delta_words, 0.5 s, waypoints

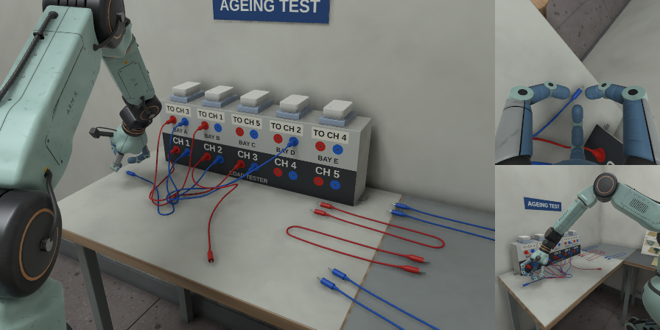R -371 484 1056, -43 81 40, 27 -30 91, 27, tips 0 -21 133, 18 11 133, -19 11 132. Base. Camera 546, -1 43 90, 100 3 0

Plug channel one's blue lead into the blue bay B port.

R right 4 down 26 away 16 tipaway 1 ccw 5 tipleft 2 open 1t500500500i499499500m500500500
